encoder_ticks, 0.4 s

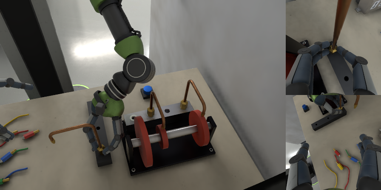R joints -1 10 76 57 -108 24, 522 -38 141, 26 63 -73, 87 -48 -11, 126, tips 0 -75 146, 12 74 147, -12 74 147. L joints 7 28 32 58 -77 3, 655 132 47, 58 -43 -69, -62 -78 -4, 18, tips 0 17 146, 12 -18 146, -12 -17 147. Torso joints 829. Base. Camera 1001 99 658, -59 26 -76, 40 92 1
2037,2163,2913,2700,818,2319,126,0,-75,146,12,74,147,-12,74,147,2130,2370,2411,2713,1175,2077,18,0,17,146,12,-18,146,-12,-17,147,829,0,0,2048

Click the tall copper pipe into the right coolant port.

2037,2163,2913,2700,818,2319,126,0,-75,146,12,74,147,-12,74,147,2129,2378,2396,2714,1179,2072,0,0,-12,129,12,5,137,-12,7,136,829,0,0,2048
